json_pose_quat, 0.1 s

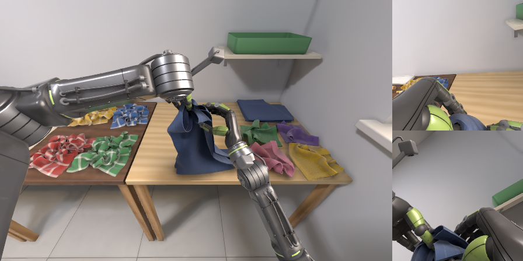R 514 -24 1065, 53 85 5, 62 -43 66, 31, tips 15 22 125, 21 68 125, 4 67 125, -13 67 122, -28 72 109. L 544 29 1084, 40 -26 -88, -84 -49 -23, 2, tips 13 -30 123, 21 -47 124, 7 -48 126, -12 -47 122, -28 -89 109. Base. Head 0 38. Camera 109 0 1317, 79 0 -62, 0 -100 0
{"right": {"position": [0.514, -0.024, 1.065], "rotation": [0.105, -0.445, -0.525, -0.718], "gripper": 0.031, "thumb": [0.015, 0.022, 0.125], "index": [0.021, 0.068, 0.125], "middle": [0.004, 0.067, 0.125], "ring": [-0.013, 0.067, 0.122], "little": [-0.028, 0.072, 0.109]}, "left": {"position": [0.544, 0.029, 1.084], "rotation": [0.008, 0.829, -0.503, 0.244], "gripper": 0.002, "thumb": [0.013, -0.030, 0.123], "index": [0.021, -0.047, 0.124], "middle": [0.007, -0.048, 0.126], "ring": [-0.012, -0.047, 0.122], "little": [-0.028, -0.089, 0.109]}, "base": [0.000, 0.000, 0.000], "head": [-0.001, 0.662]}

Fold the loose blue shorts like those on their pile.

{"right": {"gripper": 0.023, "thumb": [0.015, 0.027, 0.125], "index": [0.021, 0.063, 0.125], "middle": [0.004, 0.062, 0.125], "ring": [-0.013, 0.061, 0.122], "little": [-0.028, 0.067, 0.109]}, "left": {"position": [0.544, 0.029, 1.085], "gripper": 0.000, "thumb": [0.018, -0.056, 0.114], "index": [0.019, -0.031, 0.116], "middle": [0.005, -0.038, 0.120], "little": [-0.027, -0.089, 0.110]}}
